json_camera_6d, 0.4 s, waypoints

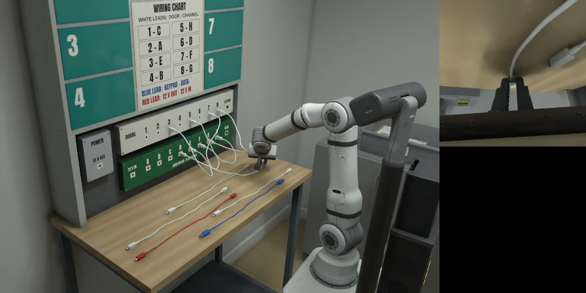R 183 60 1712, 12 41 91, -98 -9 17, 11. Base. Camera 774, 2 -91 -41
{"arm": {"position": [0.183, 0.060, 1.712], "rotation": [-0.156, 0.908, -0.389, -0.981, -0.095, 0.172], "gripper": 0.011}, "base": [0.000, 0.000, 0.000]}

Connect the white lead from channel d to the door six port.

{"arm": {"position": [0.207, 0.051, 1.677], "rotation": [0.024, 0.916, -0.400, -0.999, 0.005, -0.050], "gripper": 0.000}, "base": [0.000, 0.000, 0.000]}
